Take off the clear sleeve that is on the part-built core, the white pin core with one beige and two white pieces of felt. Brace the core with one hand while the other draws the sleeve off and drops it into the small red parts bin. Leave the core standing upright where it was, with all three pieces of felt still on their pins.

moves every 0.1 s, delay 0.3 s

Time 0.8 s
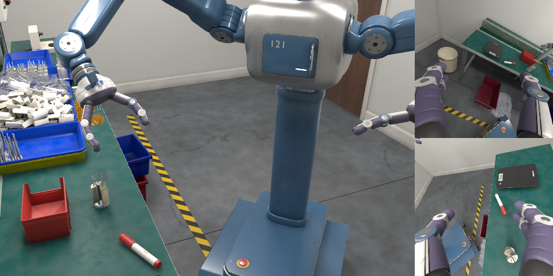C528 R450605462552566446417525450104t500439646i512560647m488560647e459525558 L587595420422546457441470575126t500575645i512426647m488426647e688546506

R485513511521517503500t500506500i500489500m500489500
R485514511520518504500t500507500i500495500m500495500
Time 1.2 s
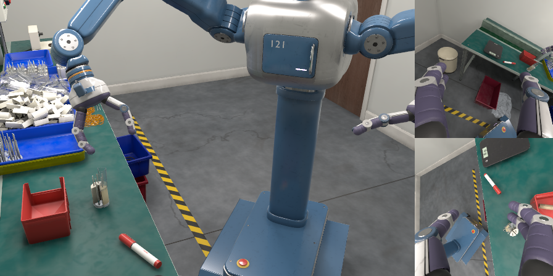C528 R442611465541581459409535478087t500446646i512551647m488551647e461526554 L587595420422546457441470575126t500575645i512426647m488426647e688546506

R487514512518519507500t500507500
R487515512517519508500t500501500i500495500m500495500
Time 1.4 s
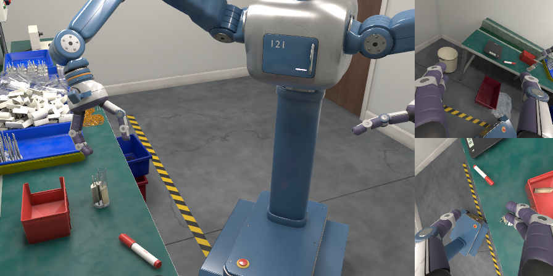C528 R439615467534588466406534495079t500450646i512547647m488547647e462526552 L587595420422546457441470575126t500575645i512426647m488426647e688546506

R488515513516519509500t500501500
R489514513514518509500t500502500i500498500m500498500
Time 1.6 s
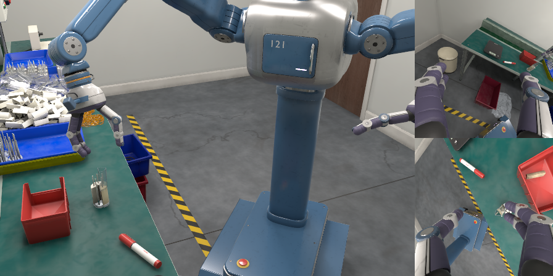C528 R436618469526593475405529510073t500454646i512544647m488544647e463527550 L587595420422546457441470575126t500575645i512426647m488426647e688546506

R491512512512516509500t500508499i500495499m500495499
R492511511510514508500t500500499i500499500m500499500
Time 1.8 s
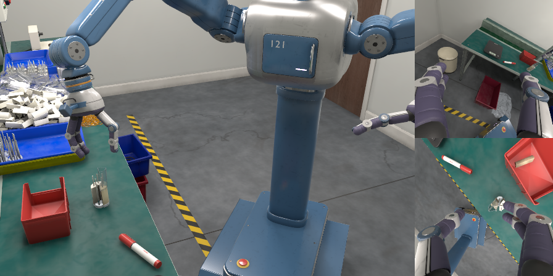C528 R433621471518597483406522526068t500456646i512542647m488542647e465527547 L587595420422546457441470575126t500575645i512426647m488426647e688546506

R494509509507511507500t500505500i500495500m500495500
R496507508505508506500t500498500i500502500m500502500
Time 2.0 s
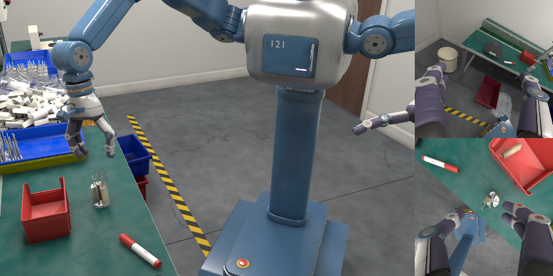C528 R431624474510599490409513539066t500457646i512541647m488541647e466528545 L587595420422546457441470575126t500575645i512426647m488426647e688546506

R498504507504505504500
Rt500498500
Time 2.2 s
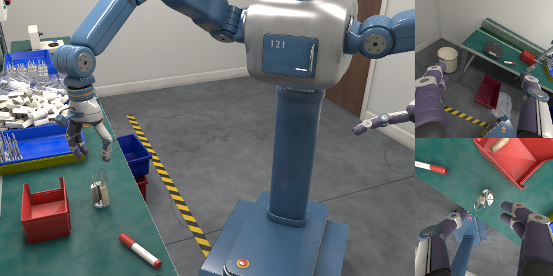C528 R429627475504600496412506548062t500460645i512539646m488539646e467529542 L587595420422546457441470575126t500575645i512426647m488426647e688546506

R500499503i500501500m500501500
hold
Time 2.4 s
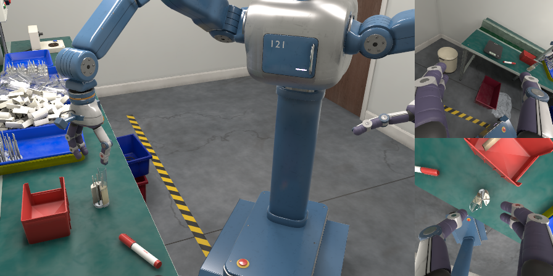C528 R428628476501600499415501552061t500460645i512538647m488538647e468530541 L587595420422546457441470575126t500575645i512426647m488426647e688546506

hold
hold
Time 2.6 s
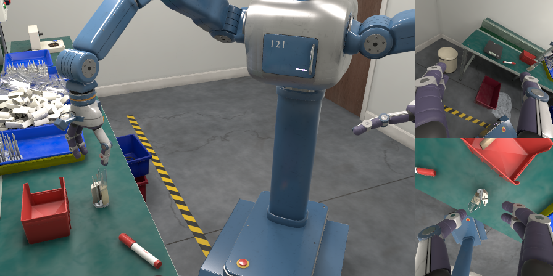C528 R428629476500600501415500553064t500459645i512540646m488540646e468530541 L587595420422546457441470575126t500575645i512426647m488426647e688546506

hold
R501498504
hold
R501498504
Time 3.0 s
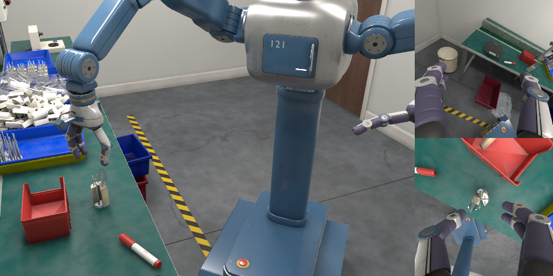C528 R428629476500600501415500553064t500459645i512540646m488540646e468530540 L587595420422546457441470575126t500575645i512426647m488426647e688546506

hold
hold
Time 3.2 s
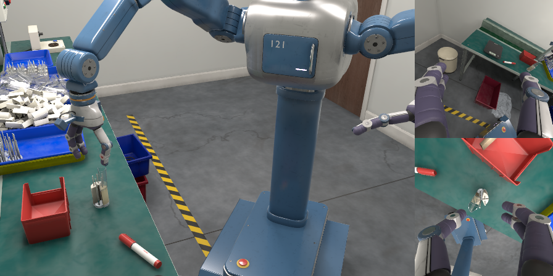C528 R428628476500600501415500553064t500459645i512540646m488540646e468530541 L587595420422546457441470575126t500575645i512426647m488426647e688546506

R502506503
R503514502t500501500
R504523501t500504500i500497500m500497500
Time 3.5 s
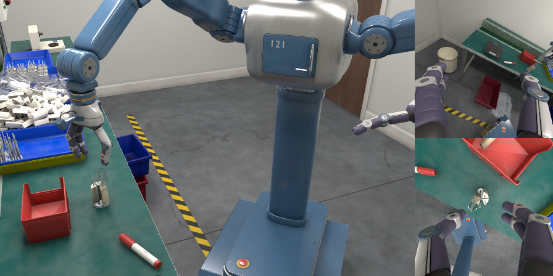C528 R428628476500600501415500553064t500459645i512540646m488540646e468530541 L587595420422546457441470575126t500575645i512426647m488426647e688546506

R504529501i500496500m500496500
R503531502i500497500m500497500
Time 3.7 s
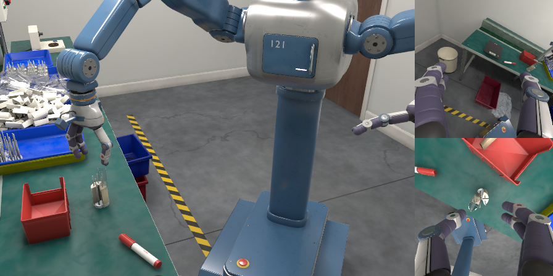C528 R428629476500600500415500553064t500459645i512540646m488540646e468530540 L587595420422546457441470575126t500575645i512426647m488426647e688546506

R502531503t500504500i500496500m500496500
R501526503t500503500i500498500m500498500
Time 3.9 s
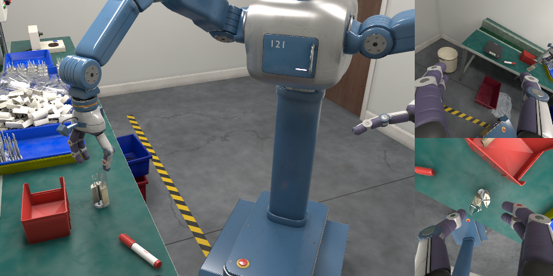C528 R429634476500600501415500553063t500460645i512540646m488540646e468533539 L587595420422546457441470575126t500575645i512426647m488426647e688546506

R501521503t500504500i500497500m500497500
R501515503t500501500i500499500m500499500
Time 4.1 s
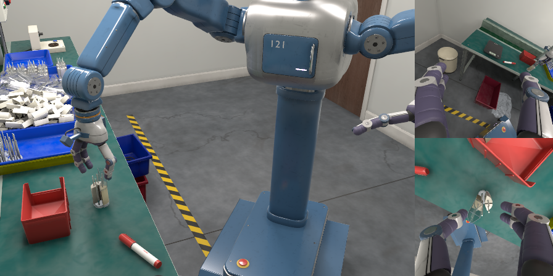C528 R430641476500600501415500553058t500462645i512537646m488537646e468536537 L587595420422546457441470575126t500575645i512426647m488426647e688546506

R501511503t500504500i500497500m500497500
R500506503t500504500i500496500m500496500
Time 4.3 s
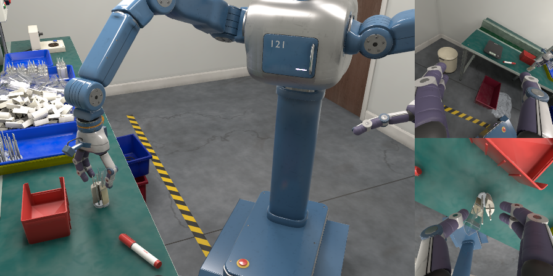C528 R430647476500600501415500553054t500464645i512536646m488536646e468540535 L587595420422546457441470575126t500575645i512426647m488426647e688546506

R500502503t500505500i500495500m500495500
Rt500505500i500495500m500495500
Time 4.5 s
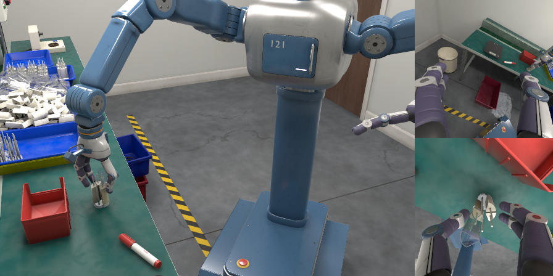C528 R430650476500600501415500553052t500466645i512535646m488535646e467542534 L587595420422546457441470575126t500575645i512426647m488426647e688546506

R501500504t500505500i500495500m500495500
Rt500505500i500495500m500495500
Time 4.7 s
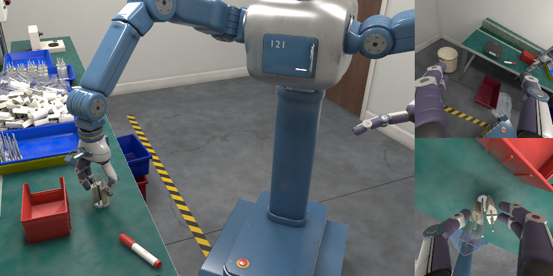C528 R430652476500600501415500553048t500468645i512533646m488533646e467543533 L587595420422546457441470575126t500575645i512426647m488426647e688546506

Rt500505500i500495500m500495500
Rt500499500i500499500m500495500
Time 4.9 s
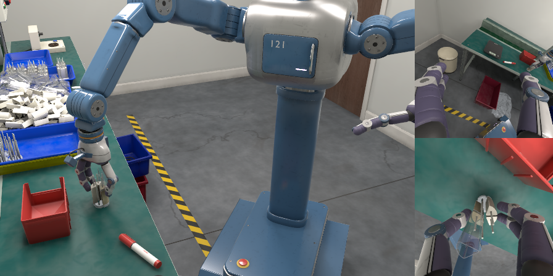C528 R430652475500600501415500553043t500471645i512530647m488530647e467543533 L587595420422546457441470575126t500575645i512426647m488426647e688546506

Rt500503499i500498499m500498499
Rt500505498i500497499m500498499
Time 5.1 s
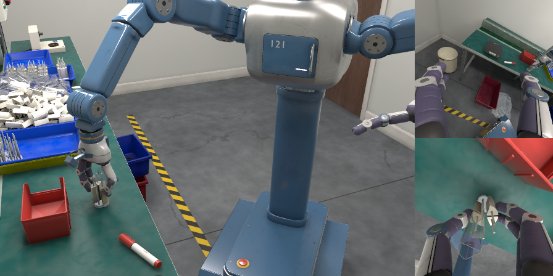C528 R430653476500600501415500553037t500473645i512528647m488528647e467543533 L587595420422546457441470575126t500575645i512426647m488426647e688546506

Rt500506498
Rm500497500
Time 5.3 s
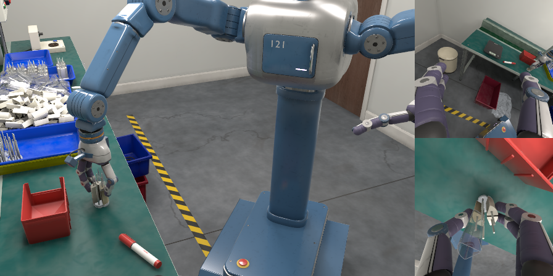C528 R430653476500600501415500553036t500474646i512527647m488527647e467543533 L587595420422546457441470575126t500575645i512426647m488426647e688546506

Rt500505499
Ri500496499
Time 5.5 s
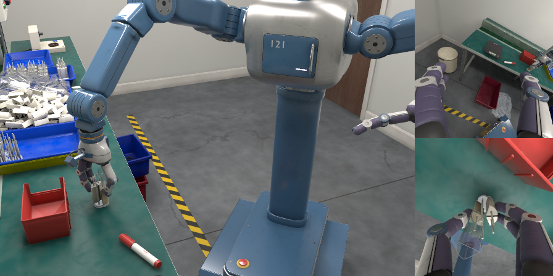C528 R430653476500600501415500553036t500474645i512527646m488526646e467543533 L587595420422546457441470575126t500575645i512426647m488426647e688546506

hold
Rm500496499
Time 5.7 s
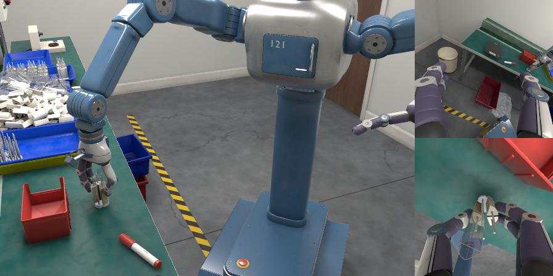C528 R430653476500600501415500553035t500474645i512527646m488527646e467543533 L587595420422546457441470575126t500575645i512426647m488426647e688546506

hold
hold
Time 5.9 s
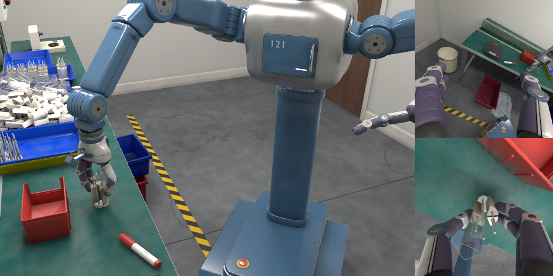C528 R430653476500600501415500553035t500474645i512527646m488527647e467543533 L587595420422546457441470575126t500575645i512426647m488426647e688546506

Rm500497499
hold
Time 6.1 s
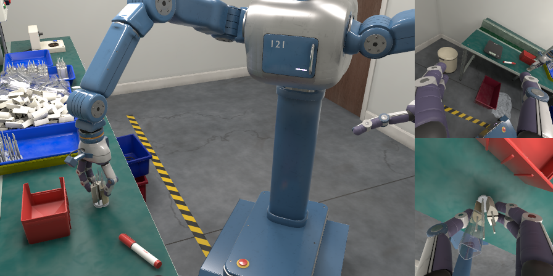C528 R430653476500600501415500553035t500474645i512527646m488527647e467543533 L587595420422546457441470575126t500575645i512426647m488426647e688546506

hold
hold
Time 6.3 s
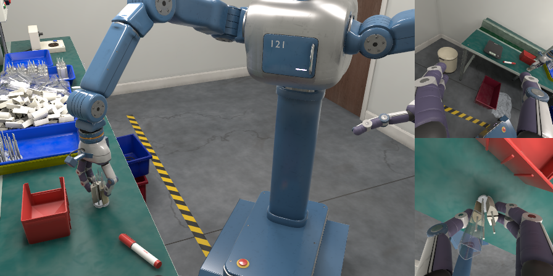C528 R430653476500600501415500553035t500474645i512527646m488526647e467543533 L587595420422546457441470575126t500575645i512426647m488426647e688546506

hold
hold
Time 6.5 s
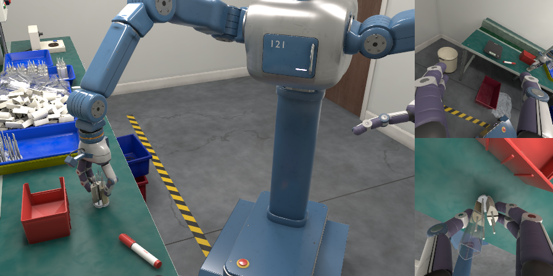C528 R430653476500600501415500553035t500474645i512527646m488527647e467543533 L587595420422546457441470575126t500575645i512426647m488426647e688546506

hold
hold
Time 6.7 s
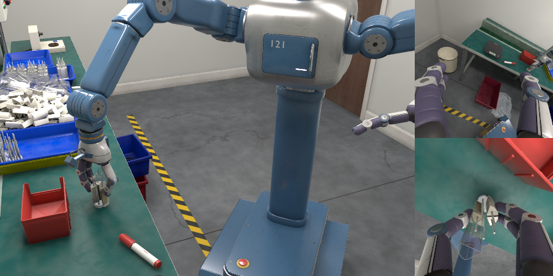C528 R430653476500600501415500553035t500474645i512527646m488527647e467543533 L587595420422546457441470575126t500575645i512426647m488426647e688546506

hold
hold
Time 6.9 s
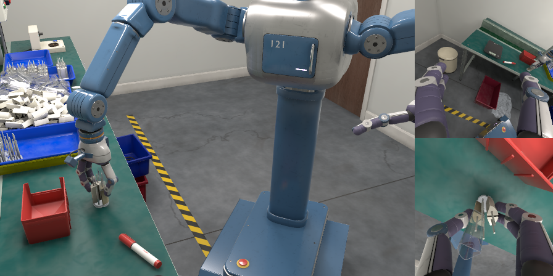C528 R430653476500600501415500553035t500474645i512527646m488527647e467543533 L587595420422546457441470575126t500575645i512426647m488426647e688546506

Rt500504499
hold
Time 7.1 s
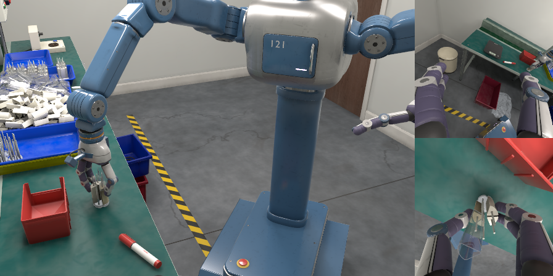C528 R430653476500600501415500553035t500474645i512527646m488527647e467543533 L587595420422546457441470575126t500575645i512426647m488426647e688546506

hold
hold
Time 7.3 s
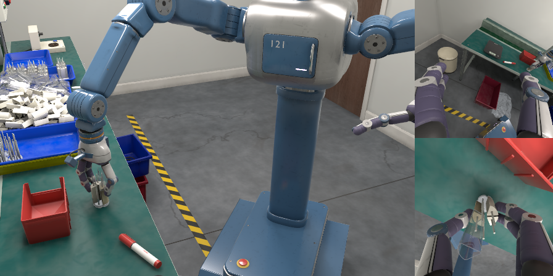C528 R430653476500600501415500553035t500474645i512527646m488527647e467543533 L587595420422546457441470575126t500575645i512426647m488426647e688546506

hold
hold
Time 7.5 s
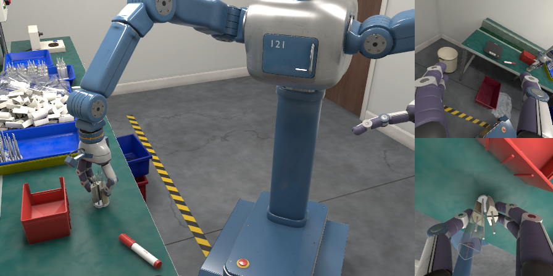C528 R430653476500600501415500553035t500474645i512527646m488527647e467543533 L587595420422546457441470575126t500575645i512426647m488426647e688546506

hold
hold
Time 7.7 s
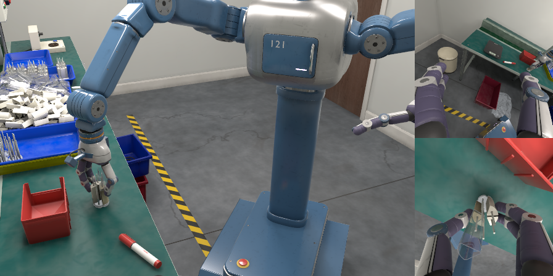C528 R430653476500600501415500553035t500474645i512527646m488527647e467543533 L587595420422546457441470575126t500575645i512426647m488426647e688546506

hold
hold
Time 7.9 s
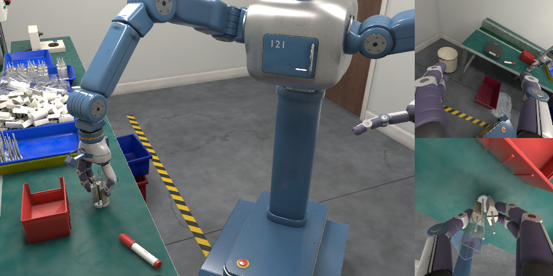C528 R430653476500600501415500553035t500474645i512527646m488527647e467543533 L587595420422546457441470575126t500575645i512426647m488426647e688546506

hold
hold
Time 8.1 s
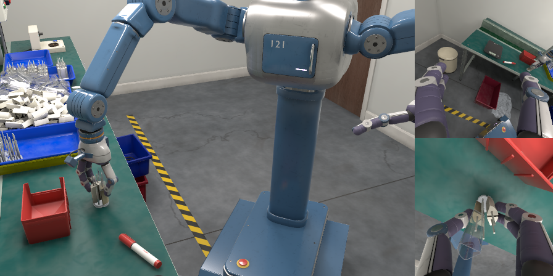C528 R430653476500600501415500553035t500474645i512527646m488527647e467543533 L587595420422546457441470575126t500575645i512426647m488426647e688546506

hold
hold
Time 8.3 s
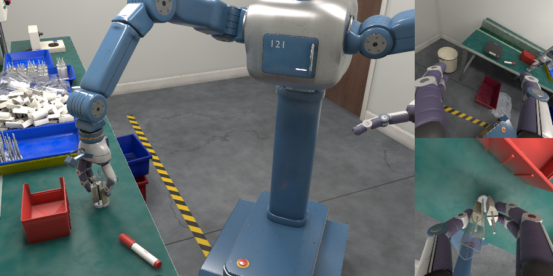C528 R430653476500600501415500553035t500474645i512527646m488527647e467543533 L587595420422546457441470575126t500575645i512426647m488426647e688546506

hold
R501493503499499500500 L507500515499502501500t500496500i500502500m500502500
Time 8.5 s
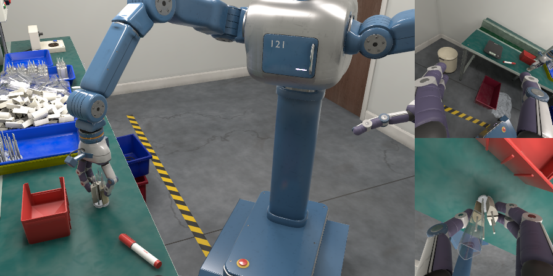C528 R430653476500600501415500553035t500474645i512527646m488527647e467543533 L587595420422546457441470575126t500575645i512426647m488426647e688546506

R502488503 L503503515498503502500t500492503i500506502m500506502
R503484502498498499500i500497500 L501505515497503503500t500495500i500505500m500505500
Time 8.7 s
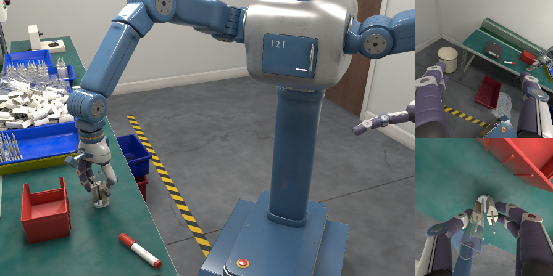C528 R430653476500600501415500553035t500474645i512527646m488527647e467543533 L587595420422546457441470575126t500575645i512426647m488426647e688546506

R506483501495494499500 L500505516496502503500t500497500i500504500m500504500
R509481499493491498500 L499505516496503503500t500499498i500503499m500503499
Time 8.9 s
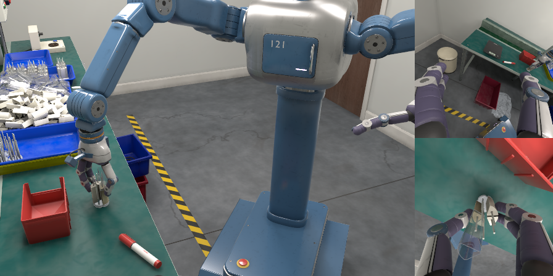C528 R430652476500600500415500552035t500474645i512527646m488527647e467543533 L586595420422545458442470576126t500574646i512426647m488426647e688545505

R513480499491489497500i500496499 L496507515497505503500t500491499i500509499m500509499
R518482498488485496500 L486511513496510504500t500495501i500504501m500504501
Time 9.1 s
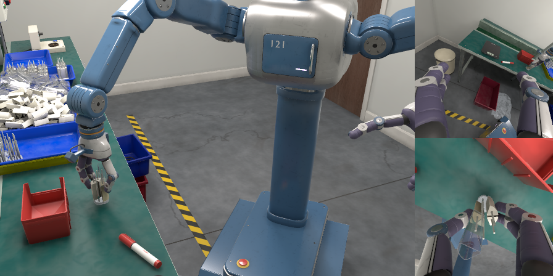C528 R431649475501600499414501551035t500474645i512527646m488527647e467540535 L584597421420543459444470577122t500569647i512430648m488430648e685541503

R521485496484481495500 L475516510494513506500t500501500i500501500m500501500
R522488495483479495500m500496499 L464521509493516508500t500493500i500504500m500504500
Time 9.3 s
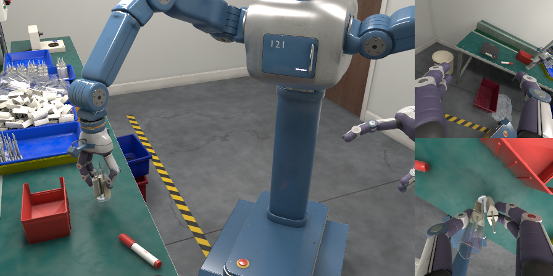C528 R432646474502600494411505545035t500474645i512527647m488527647e467537537 L581599422418541459446471579119t500568646i512433647m488433647e683540502

R521491494483479495500 L458525509493517508500i500510499m500510499
R522493494483479494500 L457526511494517508500t500490499i500510499m500510499
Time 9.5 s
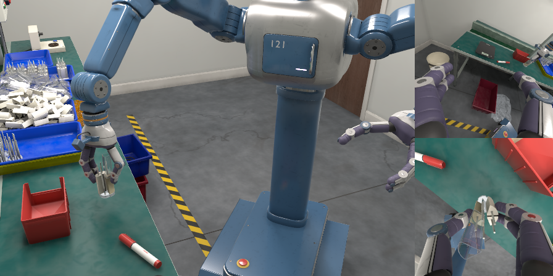C528 R436642473506599486407511536035t500474645i512527647m488527647e467532540 L578602425415538464452472583108t500563646i512438647m488438647e678536498

R523493495483479494500 L457526513494517508500t500493499i500511499m500511499
R523494495483479495500 L458525514493517508500t500494500i500511500m500511500
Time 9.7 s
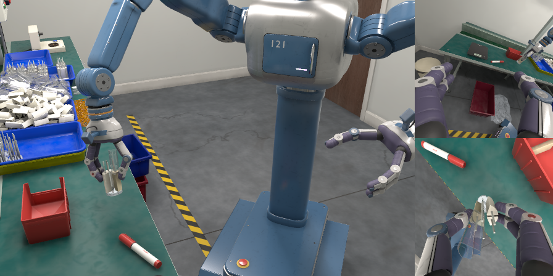C528 R441639471512596475403517519035t500474645i512527647m488526646e466529544 L570606426409531472463474589109t500564646i512438647m488438647e663529489

R522495495483479495500m500497499 L457525515493517508500t500495500i500513500m500513500
R522495494483478494500 L456525514494517508500t500494500i500506500m500506500
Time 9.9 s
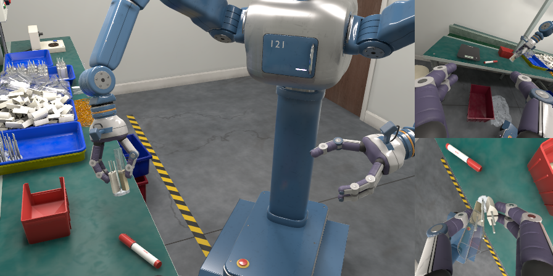C528 R446638469520592467403523502035t500474645i512527647m488526646e464529546 L561611428405526482475476594094t500556646i512445647m488445647e646529480

R522496494483478494500 L455525514494517508500t500493500i500505500m500505500
R522496493483479495500 L456523514495516507500t500492500i500504500m500504500
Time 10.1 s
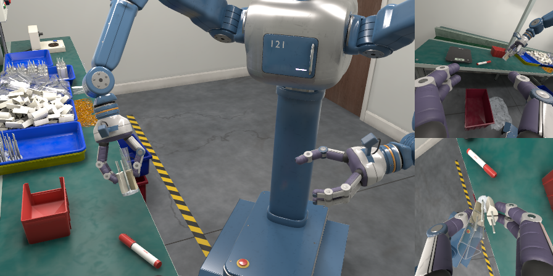C528 R451637468529587460404525485035t500474645i512527647m488526646e463529548 L552616431402520492488480597084t500553646i512451646m488451646e630533474

R524496494482479495500 L456522515495515507500t500492500
R524496494482478494500 L456520515495514507500t500496500i500506500m500506500
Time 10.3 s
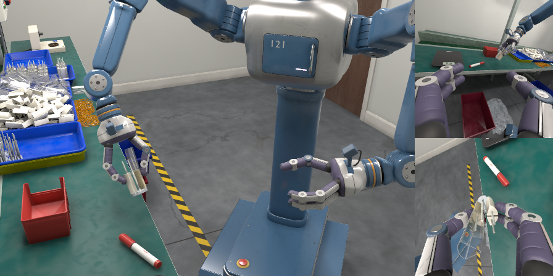C528 R456636466539580455409526468035t500474645i512527647m488526646e462531547 L543622433401514504501484599075t500550646i512458646m488458646e617541470

R523497494482478494500 L457519516495513507500i500502500m500502500
R523497493483478494500 L460516515496511505500t500494499i500505500m500505500
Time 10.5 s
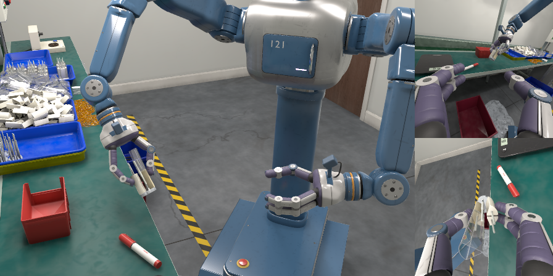C528 R461635464549573453416525452035t500474645i512527647m488526646e461533546 L533627436402509515514488598069t500545646i512459646m488459646e606550469

R523497493483479495500 L465512514497508504500t500498500i500499500m500499500
R522497494484481495500 L472506513497505503500
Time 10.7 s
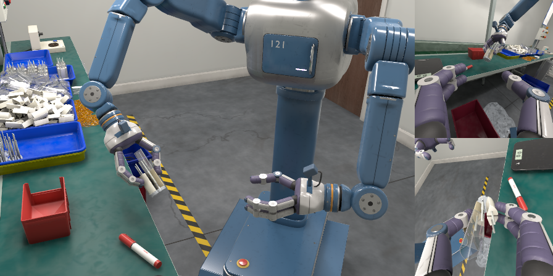C528 R466634462559565452426521437035t500474645i512527647m488526646e462537543 L524631439403505525525492597062t500541646i512462646m488462646e597559470

R519497495486484496500 L479503512498503502500
R514498497490488497500 L485501509
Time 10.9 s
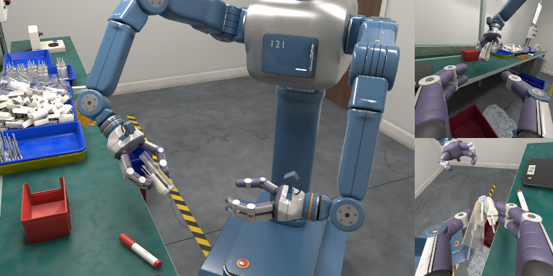C528 R471634460569557455437515423035t500474645i512527647m488526646e463542539 L515635442406502534534496594060t500540646i512463646m488463646e591568471

R509498499493492498500 L489500508
R504499501 L496498505500500500500
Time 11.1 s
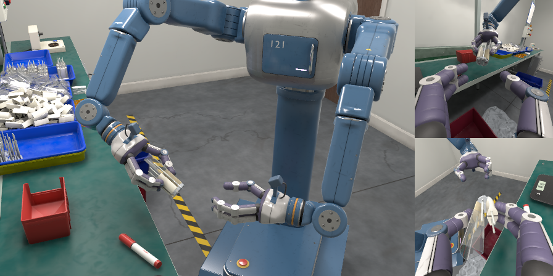C528 R475633459577549459450508414035t500474645i512527647m488526646e464546534 L509637444407500538538499593058t500538645i512463646m488463646e587573473

R502499502
hold
